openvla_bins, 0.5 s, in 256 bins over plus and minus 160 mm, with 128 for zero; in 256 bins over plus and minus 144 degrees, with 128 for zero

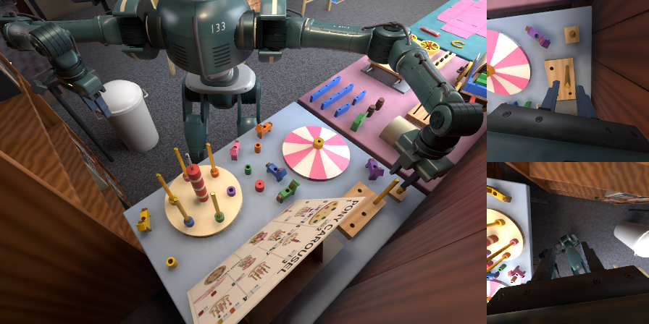R -420 -153 724, 3 56 83, -87 -39 30, 49. L 403 38 633, 4 56 83, 34 77 -54, 32. Base. Camera 750, -3 -56 -83

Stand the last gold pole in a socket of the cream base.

128 128 128 128 128 128 114 128 146 155 128 128 128 74 128 128 128
